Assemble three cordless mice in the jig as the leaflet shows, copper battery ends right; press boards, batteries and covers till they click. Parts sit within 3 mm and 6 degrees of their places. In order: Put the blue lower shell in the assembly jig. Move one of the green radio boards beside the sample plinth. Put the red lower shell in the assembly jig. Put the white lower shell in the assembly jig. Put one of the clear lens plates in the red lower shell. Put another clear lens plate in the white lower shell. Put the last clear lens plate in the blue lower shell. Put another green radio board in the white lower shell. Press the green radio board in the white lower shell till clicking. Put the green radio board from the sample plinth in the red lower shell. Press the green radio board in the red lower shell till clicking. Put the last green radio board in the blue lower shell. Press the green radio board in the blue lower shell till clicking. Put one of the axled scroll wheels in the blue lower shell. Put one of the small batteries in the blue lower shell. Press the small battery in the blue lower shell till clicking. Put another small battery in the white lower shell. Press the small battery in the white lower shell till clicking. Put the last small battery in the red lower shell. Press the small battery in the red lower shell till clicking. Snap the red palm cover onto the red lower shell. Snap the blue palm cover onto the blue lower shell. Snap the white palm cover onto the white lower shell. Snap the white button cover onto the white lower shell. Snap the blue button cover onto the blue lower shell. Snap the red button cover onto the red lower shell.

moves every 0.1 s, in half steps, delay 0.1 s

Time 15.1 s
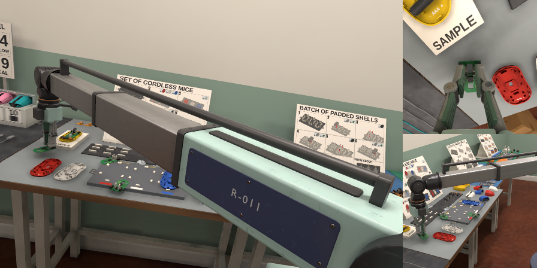C519 R385609479500600500584500446015e403551462

R500518500
R500524500
R500526500
R500520500
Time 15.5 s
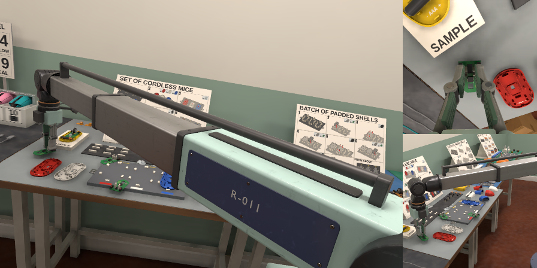C519 R385612479500600500584500446015e403555462

R500516500
hold
hold
hold
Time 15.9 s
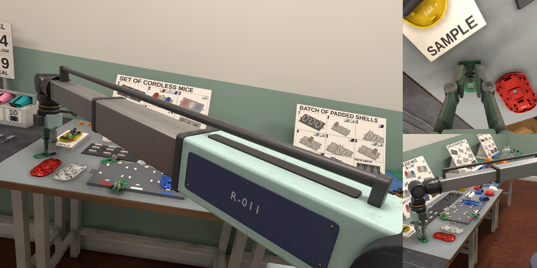C519 R385614479500600500584500446015e403556462

R500500500500500500510
R500500500500500500506
hold
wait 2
R500490500
